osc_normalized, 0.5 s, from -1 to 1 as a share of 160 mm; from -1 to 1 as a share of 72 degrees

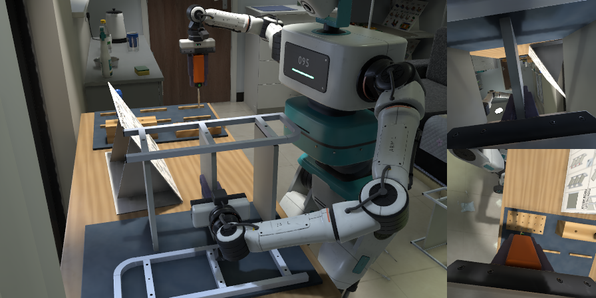R 230 -575 205, 0 2 -100, 99 -17 0, 42. L 447 43 139, -18 -98 0, 98 -18 -2, 12. Base. Camera 795 916 675, -37 -82 -43, -91 41 0

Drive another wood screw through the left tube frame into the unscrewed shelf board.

[0.010, 0.000, -0.198, 0.000, 0.000, 0.000, 0.50, 0.000, 0.000, 0.000, 0.000, 0.000, 0.000, 0.99, 0.000, 0.000, 0.000]
